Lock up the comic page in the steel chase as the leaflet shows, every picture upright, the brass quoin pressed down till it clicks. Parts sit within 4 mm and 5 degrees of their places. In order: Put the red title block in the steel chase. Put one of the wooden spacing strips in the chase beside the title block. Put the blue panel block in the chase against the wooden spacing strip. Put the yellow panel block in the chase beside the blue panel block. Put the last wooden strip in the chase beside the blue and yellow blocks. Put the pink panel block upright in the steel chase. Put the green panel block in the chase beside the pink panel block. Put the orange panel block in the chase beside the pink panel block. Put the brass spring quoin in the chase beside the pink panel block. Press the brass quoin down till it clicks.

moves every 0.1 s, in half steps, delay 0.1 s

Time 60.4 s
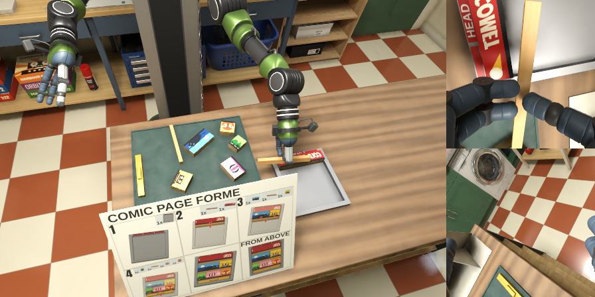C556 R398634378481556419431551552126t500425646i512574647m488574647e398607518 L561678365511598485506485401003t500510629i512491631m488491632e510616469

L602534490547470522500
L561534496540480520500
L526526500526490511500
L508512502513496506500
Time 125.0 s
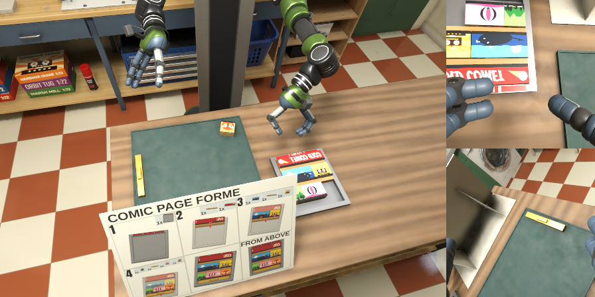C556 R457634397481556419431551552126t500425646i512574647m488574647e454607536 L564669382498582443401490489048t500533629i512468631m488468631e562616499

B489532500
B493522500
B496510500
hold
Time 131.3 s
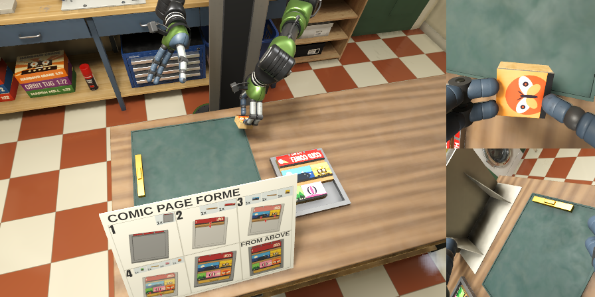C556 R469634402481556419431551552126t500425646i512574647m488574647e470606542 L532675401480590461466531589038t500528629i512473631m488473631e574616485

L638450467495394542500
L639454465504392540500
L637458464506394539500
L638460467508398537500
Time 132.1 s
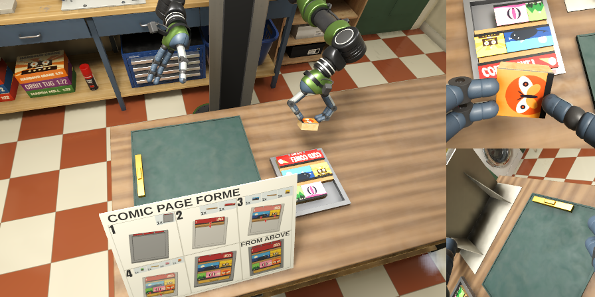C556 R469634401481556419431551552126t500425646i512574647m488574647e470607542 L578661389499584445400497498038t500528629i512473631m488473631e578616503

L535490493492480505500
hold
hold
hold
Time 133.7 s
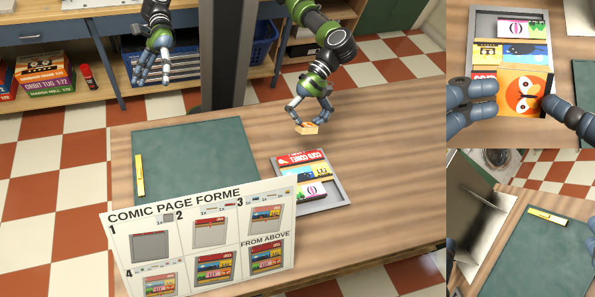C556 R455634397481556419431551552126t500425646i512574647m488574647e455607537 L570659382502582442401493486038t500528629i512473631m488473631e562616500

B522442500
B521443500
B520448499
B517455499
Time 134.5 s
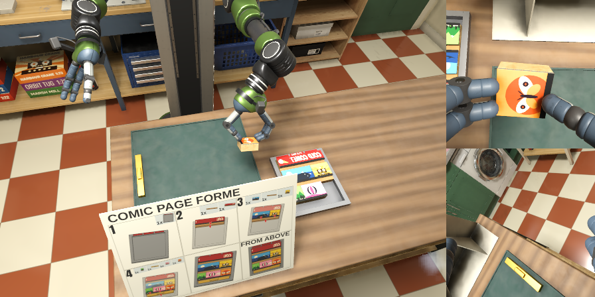C556 R411634381481556419432551552126t500425646i512574647m488574647e413606522 L527659367503582442401494486038t500528629i512473631m488473631e521616485

hold
hold
hold
hold
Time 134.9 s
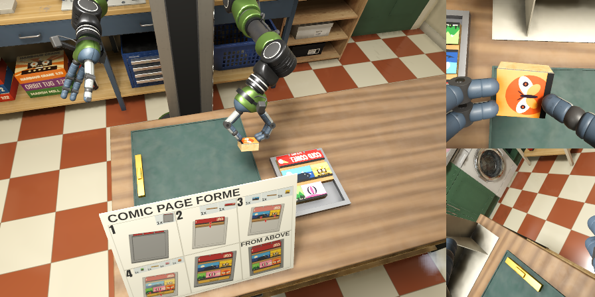C556 R413634382481556419431551552126t500425646i512574647m488574647e413606522 L528659367503582442401493486038t500528629i512473631m488473631e520616485

hold
hold
hold
hold
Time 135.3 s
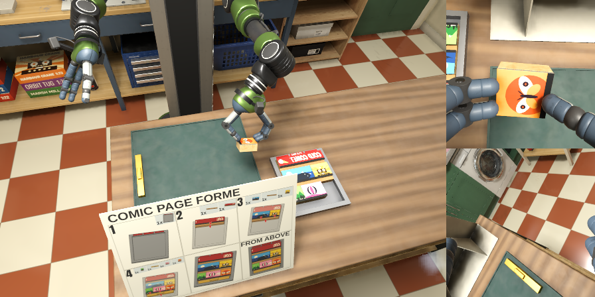C556 R412634381481556419432551552126t500425646i512574647m488574647e413607522 L527659367503582442401493486038t500528629i512473631m488473631e520616485

hold
hold
Lt500489494i500508497m500508497
R499502502 L499500502
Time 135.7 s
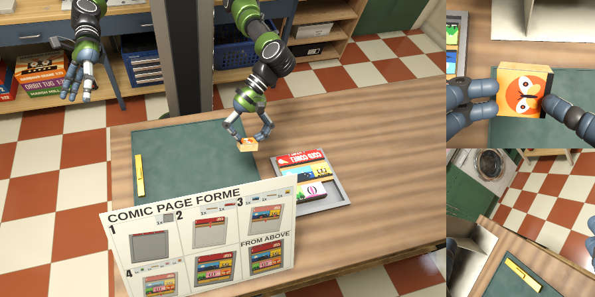C556 R412634381481556419431551552126t500425646i512574647m488574647e413607522 L527659367503582442401493486038t500528629i512473631m488473631e520616485

R499512502e500514500 L499512502e500514500
R499530502e500532500 L499530502e500532500
R499544502e500548500 L499546502e500546500
R499548502e500552500 L499548502e500552500
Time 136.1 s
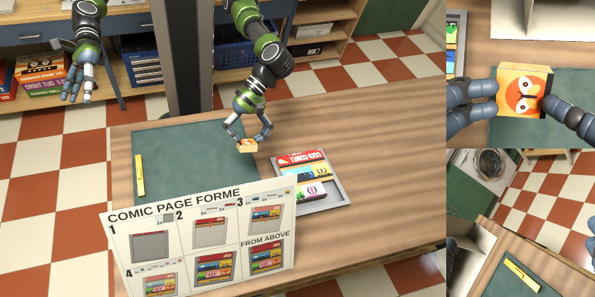C556 R412636381481556419432551552126t500425646i512574647m488574647e413609522 L527661367503582442401493486038t500528629i512473631m488473631e520618485

R499542502e500544500 L502540501e500544500
R499526502e500528500 L502524501e500528500
hold
L499500502
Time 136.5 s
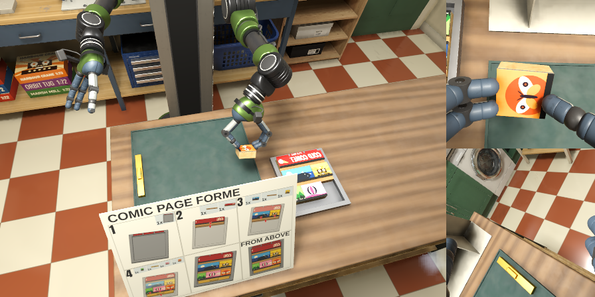C556 R412644381481556419431551552126t500425646i512574647m488574647e413616522 L527669367503582442401493486038t500528629i512473631m488473631e520626485

hold
hold
L518502497502492504500
L538502491505480508500
L570504482508462514500
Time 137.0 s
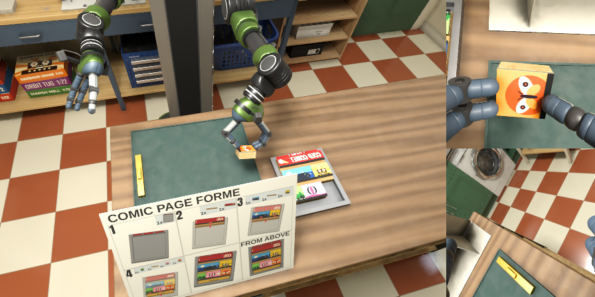C556 R412644381481556419431551552126t500425646i512574647m488574647e413617522 L528669367503582443401493485038t500528629i512473631m488473631e520626484

L595506476506446520500
L617510470499430528500
L629512469492418533500
L637512467485410536500
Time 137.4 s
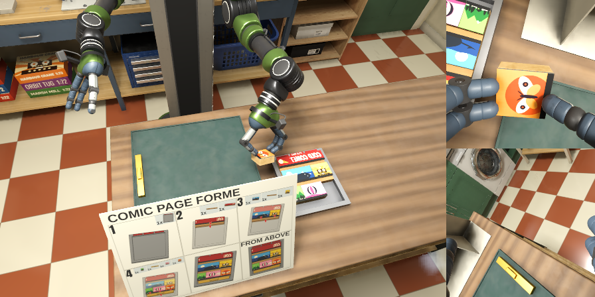C556 R412644381481556419431551552126t500425646i512574647m488574647e413617522 L543670363509585447411483457038t500528629i512473631m488473631e521627480

L639512468483408536500
L642514467487408537500
L640518466498410538500
L638522462514412542500
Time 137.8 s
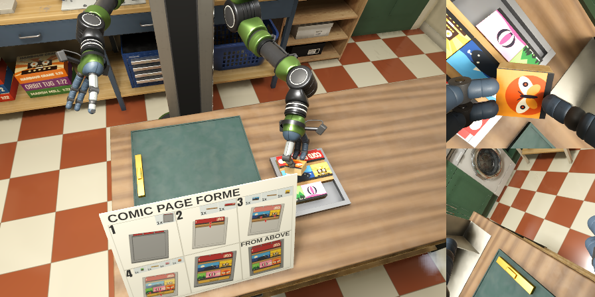C556 R412644381481556419431551552126t500425646i512574647m488574647e413617522 L567673357518584449451462421038t500528629i512473631m488473631e524627474

L632528461529418544500
L616534463544430543500
L595540471554442542500
L560536483552460534500
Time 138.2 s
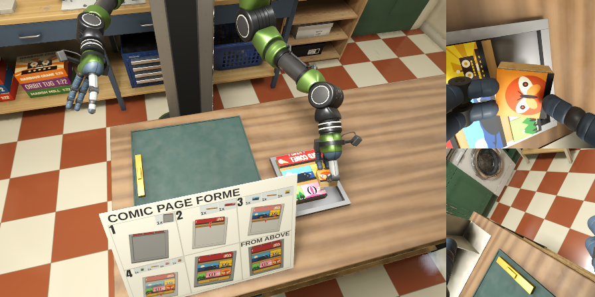C556 R412644381481556419431551552126t500425646i512574647m488574647e413617522 L590679350515594471504470405038t500528629i512473631m488473631e535623456

L530526493543476526500
L507514500527490514500
hold
hold
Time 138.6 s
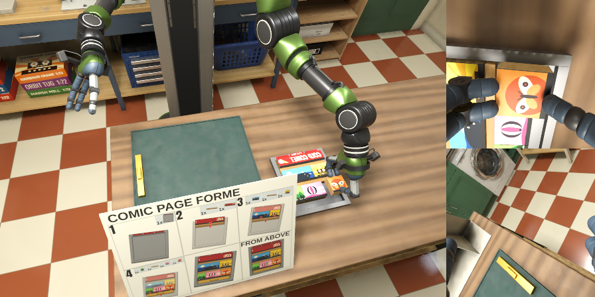C556 R412644381481556419431551552126t500425646i512574647m488574647e413617522 L598685348501600499525498403038t500528629i512473631m488473631e547615438

hold
hold
hold
hold
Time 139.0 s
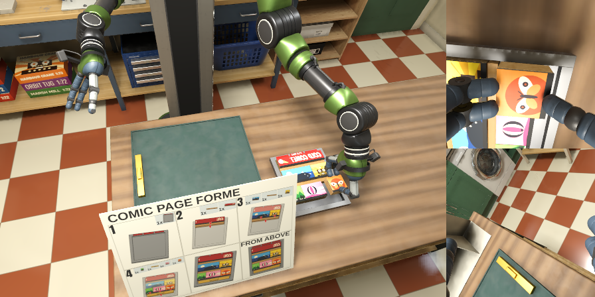C556 R412644381481556419431551552126t500425646i512574647m488574647e413617522 L597685349501600500525500403038t500528629i512473631m488473631e547614437

L499504502
L497510501
L497512501
L497512501
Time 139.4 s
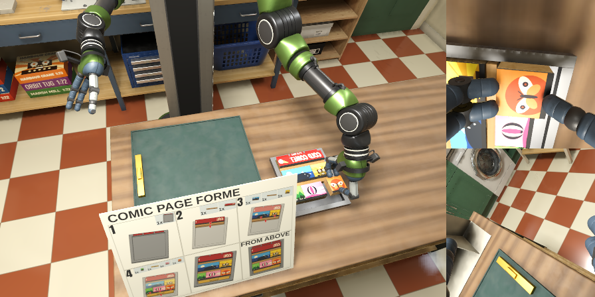C556 R412644381481556419431551552126t500425646i512574647m488574647e413617522 L597686348501600500525500403038t500528629i512473631m488473631e547614437

L495508501t500490496
L493504500
L493500500
L493500500
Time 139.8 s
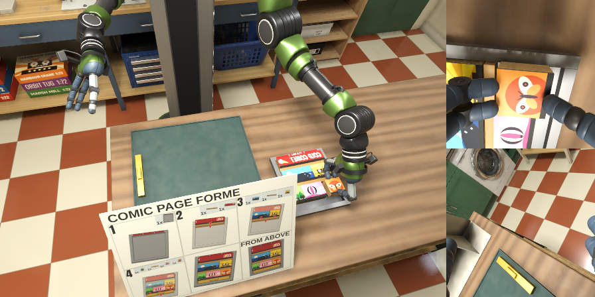C556 R412644381481556419431551552126t500425646i512574647m488574647e413617522 L597688348501600500525500403038t500528629i512473631m488473631e547614437

L495504501
L497510501
L499512502
L499514502
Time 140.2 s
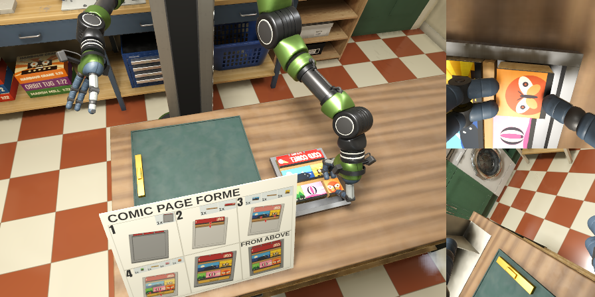C556 R412644381481556419431551552126t500425646i512574647m488574647e413617522 L596689348501600500525500403038t500528629i512473631m488473631e547614437

L499510502
L499508502
L497504505
L496502510
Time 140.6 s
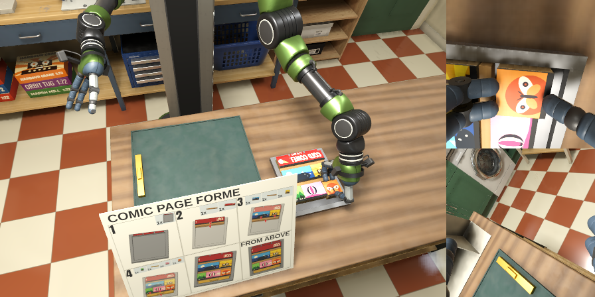C556 R412644381481556419431551552126t500425646i512574647m488574647e413617522 L596691348501600500525500403038t500528629i512473631m488473631e548613436

L495498511
L496498510
hold
hold
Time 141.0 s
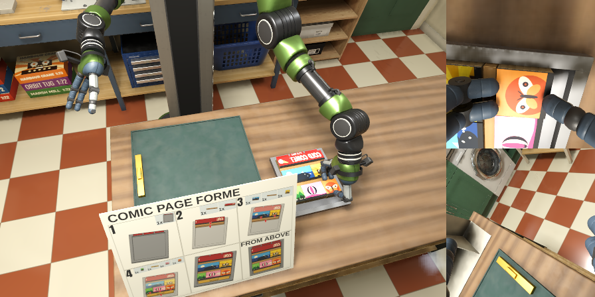C556 R412644381481556419431551552126t500425646i512574647m488574647e413617522 L596692349501600500525500403038t500528629i512473631m488473631e547614437

hold
L498496503t500495498i500504498m500504498
Lt500499500i500501500m500501500
L498494503t500502500i500498500m500498500
L499492502t500503500i500497500m500497500
